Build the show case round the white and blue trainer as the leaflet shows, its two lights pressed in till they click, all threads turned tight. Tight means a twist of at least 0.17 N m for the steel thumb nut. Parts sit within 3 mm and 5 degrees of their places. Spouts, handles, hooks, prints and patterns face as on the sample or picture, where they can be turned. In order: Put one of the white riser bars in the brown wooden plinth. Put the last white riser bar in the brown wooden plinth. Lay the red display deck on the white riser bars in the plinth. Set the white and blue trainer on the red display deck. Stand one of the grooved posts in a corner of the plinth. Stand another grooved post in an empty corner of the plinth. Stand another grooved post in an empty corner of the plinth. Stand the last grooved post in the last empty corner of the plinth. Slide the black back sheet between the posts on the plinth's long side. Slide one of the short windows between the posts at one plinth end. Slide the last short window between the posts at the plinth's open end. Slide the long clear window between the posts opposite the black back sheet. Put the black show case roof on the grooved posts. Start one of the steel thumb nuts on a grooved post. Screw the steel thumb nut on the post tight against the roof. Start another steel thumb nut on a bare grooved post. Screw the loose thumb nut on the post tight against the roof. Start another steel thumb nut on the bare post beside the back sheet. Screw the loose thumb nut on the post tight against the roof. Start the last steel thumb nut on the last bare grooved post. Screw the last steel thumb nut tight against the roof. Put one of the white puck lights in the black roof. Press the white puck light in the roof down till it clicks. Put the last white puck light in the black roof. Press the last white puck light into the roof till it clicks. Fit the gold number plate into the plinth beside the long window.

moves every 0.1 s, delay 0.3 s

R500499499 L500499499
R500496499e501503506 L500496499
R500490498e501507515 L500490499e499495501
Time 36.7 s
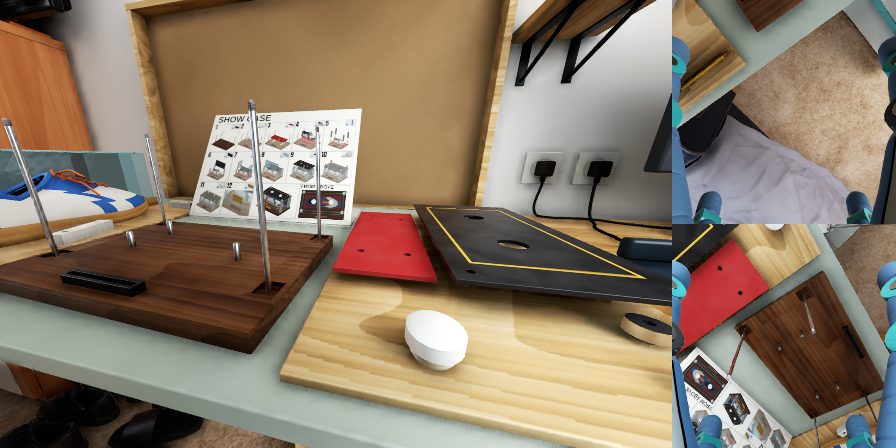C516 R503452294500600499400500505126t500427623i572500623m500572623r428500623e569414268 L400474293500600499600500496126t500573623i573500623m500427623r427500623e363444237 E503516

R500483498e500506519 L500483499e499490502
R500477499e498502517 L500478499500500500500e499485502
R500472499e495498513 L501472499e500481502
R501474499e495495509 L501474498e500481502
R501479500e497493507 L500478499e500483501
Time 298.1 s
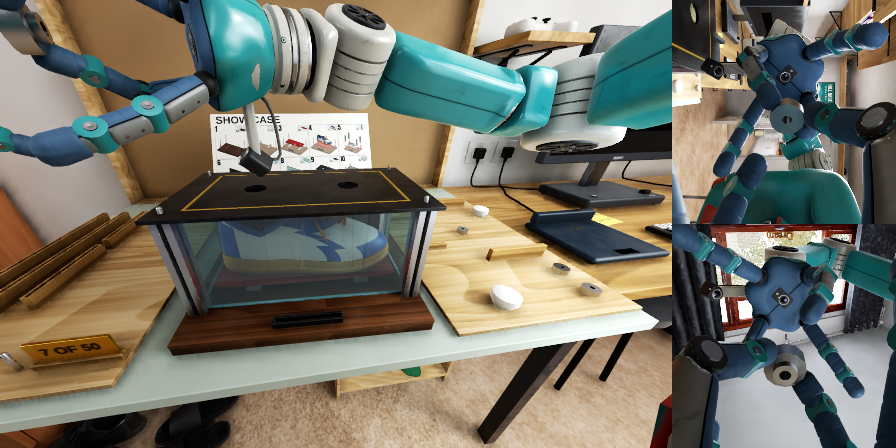C529 R461494288415500447537429441018t500486622i578500621m500516623r425500622e576504327 L451494282585500552463430560036t500525623i595500610m500476623r404500609e371489192 E468529

L508499504
L505498502
hold
hold
Lt500496500m500504500
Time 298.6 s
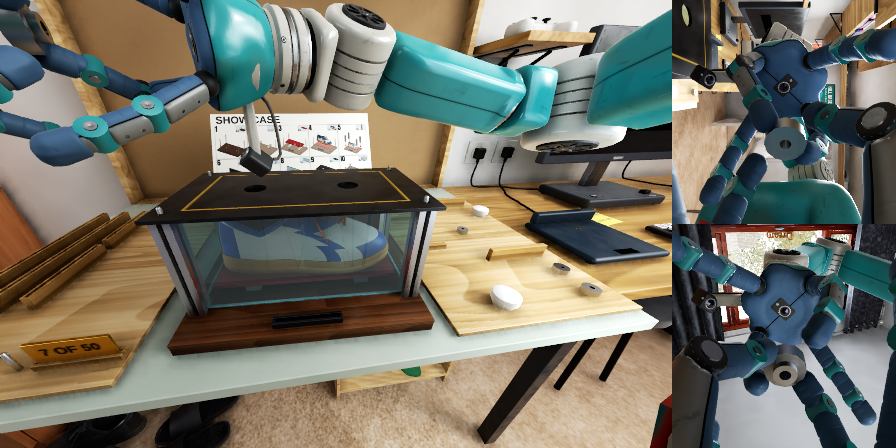C529 R461494288415500447537429441018t500486622i578500621m500516623r425500622e576504327 L458493286585500553462430560036t500525623i595500610m500476623r404500609e373490198 E468529

Lt500495500m500505500
Lt500495500m500505500
Lt500495500m500505500
Lt500495500m500505500
Lt500495500m500505500
Lt500500499
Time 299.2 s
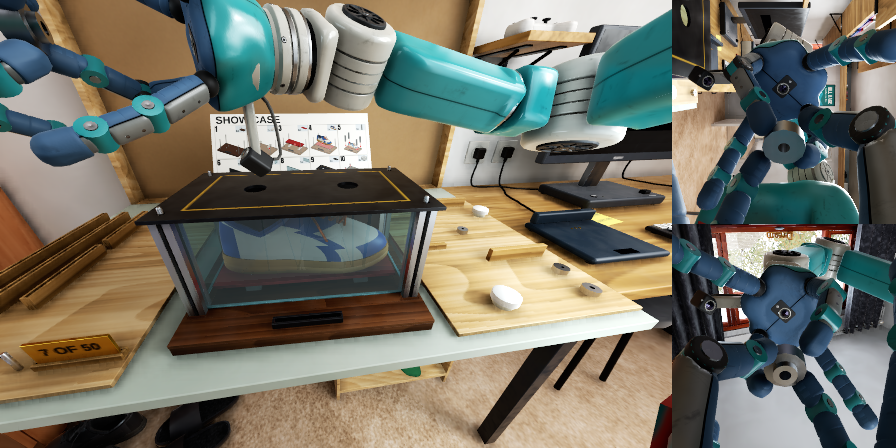C529 R461494288415500447537429441018t500486622i578500621m500516623r425500622e576504327 L458493286585500553462430560027t500520623i595500610m500480623r404500609e373490198 E468529

Lt500490495i500500499m500516492r501500501
Lt500480488i498500502m500529480r503500503
Lt500473481i495500504m500537469r506500505
Li495500504m500535470r506500505
Lt500473481i494500504m500535471r506500504
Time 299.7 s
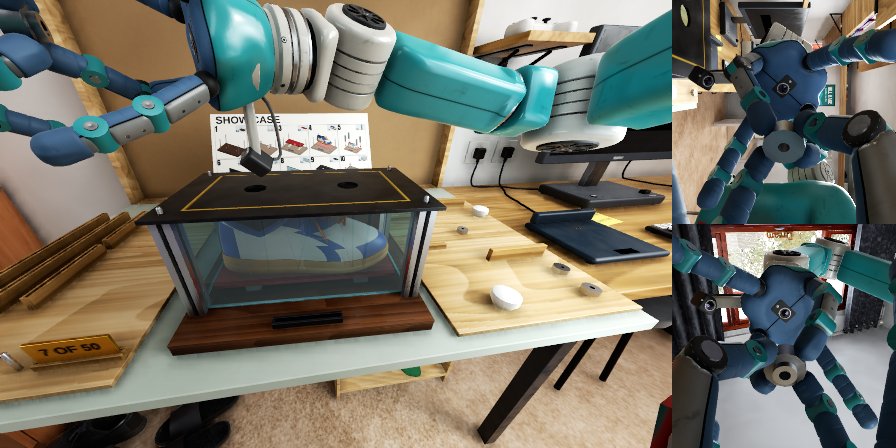C529 R461494288415500447537429441018t500486622i578500621m500517623r425500622e577504327 L458493286585500553462430560019t500517623i595500610m500484624r404500609e373490198 E468529

L500499499t500474482i495500504r505500504
L500499499500500499500i495500504r506500504
Li495500503r506500504
Li499500501r504500502
Rt500512493m500482491 Lr503500502
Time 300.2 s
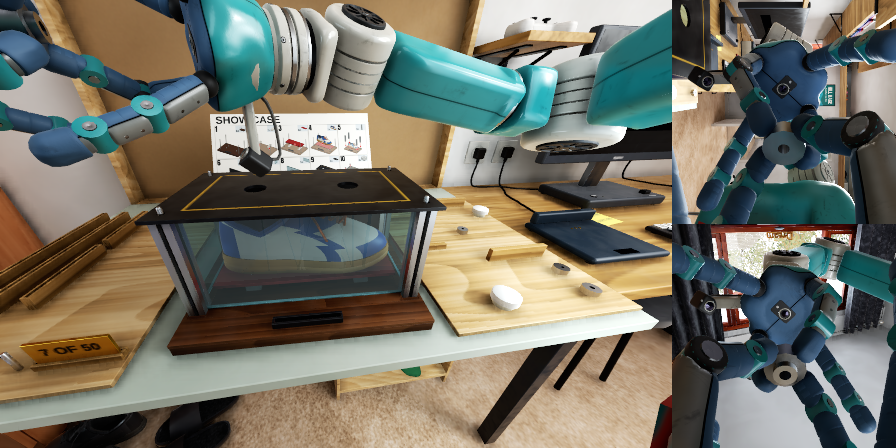C529 R461494288415500447537429441018t500486622i578500621m500517623r425500622e576504327 L458493286585500553462430560016t500515622i587500616m500485623r412500615e373490198 E468529

Rt500504498m500494498 Li503500498r503500502
Rt500499500m500501500
Rt500498500m500502500 Lr501500500
Rt500497500m500503500
Rt500496500m500504500
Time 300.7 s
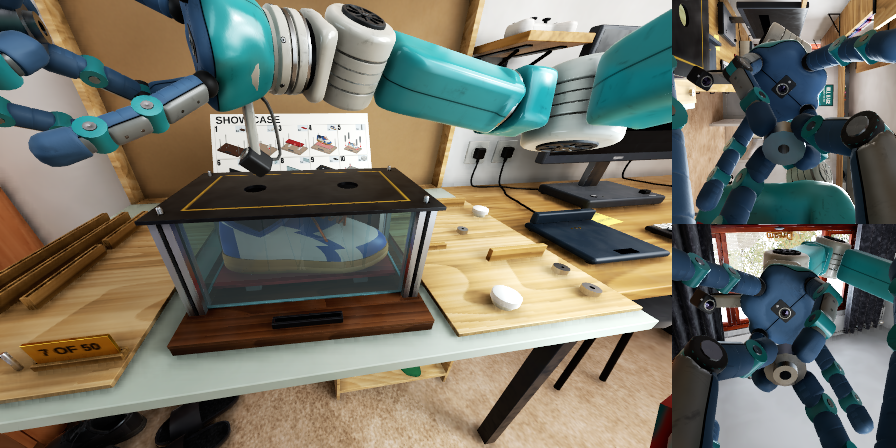C529 R461494288415500447537429441019t500485622i578500621m500517623r425500622e576504327 L458493286585499553462430560016t500515622i583500619m500485623r418500619e373490198 E468529

Rt500494500i509500495m500505499r490500494 Lr503500501
Ri513500491m500504500r487500493
Ri513500491r486500492 Lr504500502
Ri510500492m500501500r488500492
Rt500499501i507500495
